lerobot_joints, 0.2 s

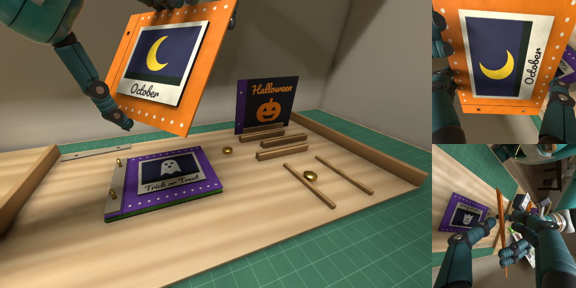R joints 94 58 -69 82 -40 88 100, 444 -89 278, -43 57 -70, -41 57 71, 26, tips 0 -22 145, 12 21 147, -12 20 147. L joints 70 49 -51 124 -127 60 -144, 469 -25 219, 47 -63 -62, -38 49 -79, 126, tips 0 84 140, 12 -85 140, -12 -85 140. Torso joints 471. Base. Head -19 30. Camera 193 -29 246, 82 -28 -50, -32 -95 0
{"right_j1.pos": 94.2, "right_j2.pos": 58.3, "right_j3.pos": -68.6, "right_j4.pos": 82.1, "right_j5.pos": -40.0, "right_j6.pos": 87.6, "right_j7.pos": 99.5, "right_grip.pos": 20, "right_thumb_x.pos": 0.0, "right_thumb_y.pos": -22.3, "right_thumb_z.pos": 145.4, "right_index_x.pos": 11.5, "right_index_y.pos": 20.8, "right_index_z.pos": 146.6, "right_middle_x.pos": -11.5, "right_middle_y.pos": 20.1, "right_middle_z.pos": 146.6, "left_j1.pos": 70.5, "left_j2.pos": 49.4, "left_j3.pos": -50.6, "left_j4.pos": 124.3, "left_j5.pos": -126.6, "left_j6.pos": 60.3, "left_j7.pos": -144.2, "left_grip.pos": 100, "left_thumb_x.pos": 0.0, "left_thumb_y.pos": 83.7, "left_thumb_z.pos": 140.3, "left_index_x.pos": 11.5, "left_index_y.pos": -85.1, "left_index_z.pos": 139.5, "left_middle_x.pos": -11.5, "left_middle_y.pos": -85.2, "left_middle_z.pos": 139.6, "t1.pos": 470.9, "forward.pos": 0.0, "left.pos": 0.0, "turn_left.pos": 0.0, "pan.pos": -18.6, "tilt.pos": 30.1}

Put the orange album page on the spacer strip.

{"right_j1.pos": 95.3, "right_j2.pos": 58.4, "right_j3.pos": -68.2, "right_j4.pos": 79.4, "right_j5.pos": -39.4, "right_j6.pos": 90.2, "right_j7.pos": 98.8, "right_grip.pos": 21, "right_thumb_x.pos": 0.0, "right_thumb_y.pos": -22.1, "right_thumb_z.pos": 145.4, "right_index_x.pos": 11.5, "right_index_y.pos": 21.3, "right_index_z.pos": 146.6, "right_middle_x.pos": -11.5, "right_middle_y.pos": 20.1, "right_middle_z.pos": 146.7, "left_j1.pos": 70.5, "left_j2.pos": 49.4, "left_j3.pos": -50.6, "left_j4.pos": 124.3, "left_j5.pos": -126.6, "left_j6.pos": 60.3, "left_j7.pos": -144.2, "left_grip.pos": 100, "left_thumb_x.pos": 0.0, "left_thumb_y.pos": 59.2, "left_thumb_z.pos": 149.1, "left_index_x.pos": 11.5, "left_index_y.pos": -65.6, "left_index_z.pos": 147.3, "left_middle_x.pos": -11.5, "left_middle_y.pos": -65.6, "left_middle_z.pos": 147.4, "t1.pos": 470.9, "forward.pos": 0.1, "left.pos": 0.0, "turn_left.pos": 0.0, "pan.pos": -18.5, "tilt.pos": 30.0}
